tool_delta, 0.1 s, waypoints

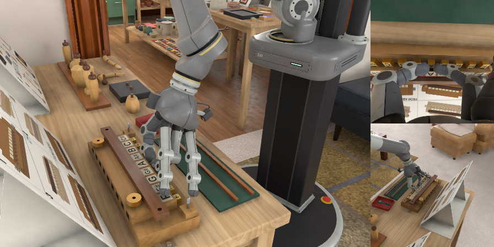R -66 431 608, -37 90 -25, 49 -4 -87, 7, tips 0 -18 158, 30 123 158, 0 13 161, -30 115 165. Camera 476, 1 48 88, 100 -1 0

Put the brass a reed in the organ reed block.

R497500498499501500507t500496500i500500500m500504500r500496504
